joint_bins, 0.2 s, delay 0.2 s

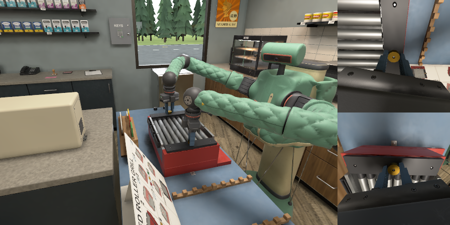R joints 113 40 -105 107 -74 85 -40, 737 -125 156, 0 0 -100, -97 -26 0, 28. L joints 110 50 -101 108 103 -90 45, 738 234 158, 0 0 -100, 21 98 0, 29. Torso joints 488. Base. Camera 1038 898 613, -26 -88 -40, -96 28 0

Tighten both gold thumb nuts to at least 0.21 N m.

131 127 124 128 130 125 189 1 126 128 130 128 127 127 66 0 128 128 128 128
